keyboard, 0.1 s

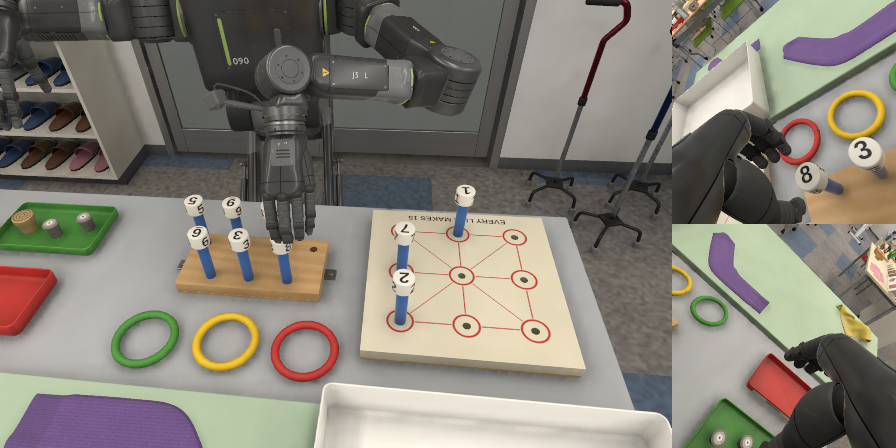R -517 359 703, 0 100 0, 1 0 -100, 96, tips 15 -12 123, 21 106 124, 4 106 125, -13 107 122, -28 104 102. L -102 496 547, 0 100 1, -2 -1 100, 46, tips 13 -17 124, 21 -78 125, 4 -78 125, -12 -78 122, -27 -80 109. Camera 661, -3 68 73, 100 4 0

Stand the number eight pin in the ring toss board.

L> f9
